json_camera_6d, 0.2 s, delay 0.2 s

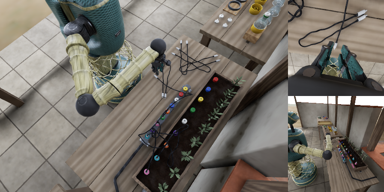R 90 -173 1158, 6 41 91, -75 62 -23, 26. Camera 1100, -5 -41 -91
{"arm": {"position": [0.090, -0.173, 1.158], "rotation": [0.663, 0.666, -0.340, -0.746, 0.623, -0.234], "gripper": 0.026}}

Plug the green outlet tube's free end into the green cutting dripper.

{"arm": {"position": [0.097, -0.139, 1.217], "rotation": [0.663, 0.667, -0.340, -0.746, 0.623, -0.235], "gripper": 0.026}}
